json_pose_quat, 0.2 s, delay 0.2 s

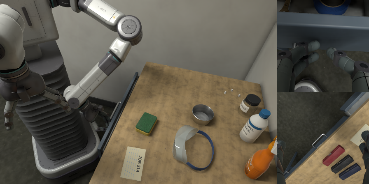R 564 29 460, 0 0 -100, 0 100 0, 126, tips 0 -75 146, 12 74 147, -12 74 147. L 420 242 75, 43 44 -79, 71 -71 0, 11, tips 0 15 145, 12 -13 146, -12 -14 147. Camera 979 111 890, -62 34 -71, 46 89 2
{"right": {"position": [0.564, 0.029, 0.460], "rotation": [0.001, 0.000, -1.000, -0.002], "gripper": 0.126, "thumb": [0.000, -0.075, 0.146], "index": [0.012, 0.074, 0.147], "middle": [-0.012, 0.074, 0.147]}, "left": {"position": [0.420, 0.242, 0.075], "rotation": [0.126, -0.873, -0.363, -0.300], "gripper": 0.011, "thumb": [0.000, 0.015, 0.145], "index": [0.012, -0.013, 0.146], "middle": [-0.012, -0.014, 0.147]}}

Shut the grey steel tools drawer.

{"right": {"position": [0.565, 0.030, 0.460]}, "left": {"position": [0.457, 0.278, 0.077], "rotation": [0.147, -0.855, -0.355, -0.349], "gripper": 0.012, "index": [0.012, -0.014, 0.147], "middle": [-0.012, -0.014, 0.146]}}
